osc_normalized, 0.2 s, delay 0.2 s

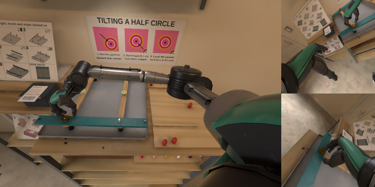R 524 25 85, 0 0 -100, 54 84 0, 28, tips 15 25 124, 24 69 125, 6 67 125, -10 40 66, -21 39 59. L 399 323 217, -1 -1 -100, -93 37 0, 96, tips 15 12 123, 21 -106 124, 4 -106 125, -13 -107 122, -28 -104 102. Base. Head -33 38. Camera 112 -47 491, 60 -43 -67, -54 -84 5

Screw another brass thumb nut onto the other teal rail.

[-0.033, 0.014, 0.002, 0.000, 0.000, 0.000, 0.42, 0.000, 0.000, 0.000, 0.000, 0.000, 0.000, 0.000, 0.000, 0.000, 0.000, 0.000, 0.000, 0.000, 0.000, 0.000, 0.000, 0.000, 0.000, 0.000, 0.000, 0.000, -1.00, 0.000, 0.000, 0.000, 0.000, 0.000, 0.000, 0.000, 0.000, 0.000, 0.000, 0.000, 0.000, 0.000, 0.000, 0.000, 0.000, 0.000, 0.000, 0.000, 0.000]
